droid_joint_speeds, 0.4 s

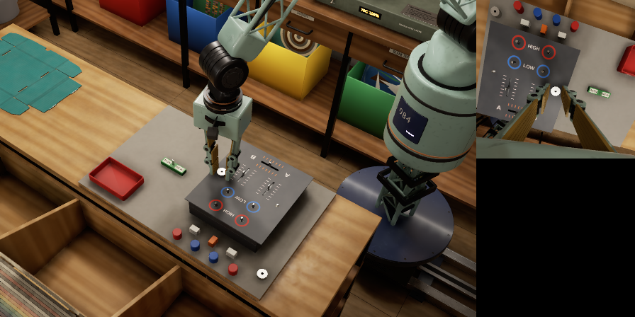R joints 2 42 101 0 37 143, 813 -21 99, 0 0 -100, 58 -82 0, 33. Torso joints 166. Base. Camera 1253 761 1154, -35 -56 -75, -87 49 4

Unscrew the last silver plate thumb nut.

[0.00, 0.00, 0.00, -0.01, 0.00, 0.28, 1.00, 0.000, 0.000, 0.000, 0.000]
